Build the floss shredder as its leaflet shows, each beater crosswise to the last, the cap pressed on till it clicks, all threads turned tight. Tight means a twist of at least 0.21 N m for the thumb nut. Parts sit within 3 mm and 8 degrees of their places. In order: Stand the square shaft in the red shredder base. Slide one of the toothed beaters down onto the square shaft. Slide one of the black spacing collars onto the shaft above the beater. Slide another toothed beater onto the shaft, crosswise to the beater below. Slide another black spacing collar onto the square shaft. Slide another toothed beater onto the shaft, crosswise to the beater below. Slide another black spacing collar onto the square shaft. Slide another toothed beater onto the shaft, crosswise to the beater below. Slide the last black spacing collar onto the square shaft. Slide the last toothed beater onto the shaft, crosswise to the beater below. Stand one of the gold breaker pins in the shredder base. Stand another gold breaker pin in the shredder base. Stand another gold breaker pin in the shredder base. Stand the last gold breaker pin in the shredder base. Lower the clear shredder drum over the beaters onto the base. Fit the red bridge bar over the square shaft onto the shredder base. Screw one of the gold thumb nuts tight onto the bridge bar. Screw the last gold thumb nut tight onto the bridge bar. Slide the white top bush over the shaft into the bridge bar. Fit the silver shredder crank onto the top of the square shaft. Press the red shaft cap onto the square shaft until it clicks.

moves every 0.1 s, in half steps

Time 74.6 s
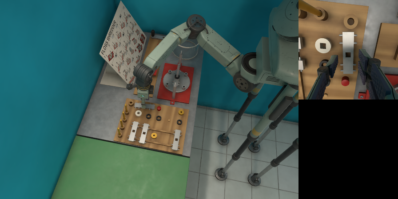C558 R493788428500600500512500599042e555720494

hold
R500502500
R500516498
R502532498
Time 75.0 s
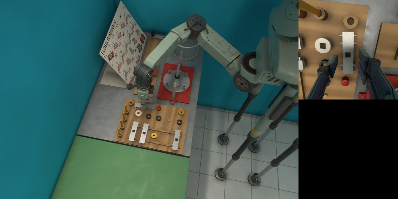C558 R493790428500600500512500599042e555720494

R502536500
R500528502
R500518500
R500512500
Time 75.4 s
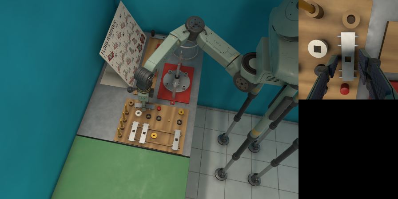C558 R494796428500600500512500599042e554723495

hold
hold
R500500500500500500475
hold
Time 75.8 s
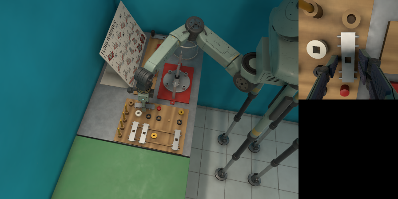C558 R494796428500600500512500599042e554723495

hold
hold
hold
hold
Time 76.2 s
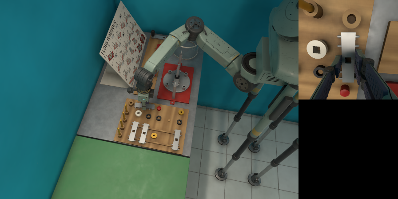C558 R494796428500600500512500599026e554723495

hold
hold
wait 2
R502478500
R505454503
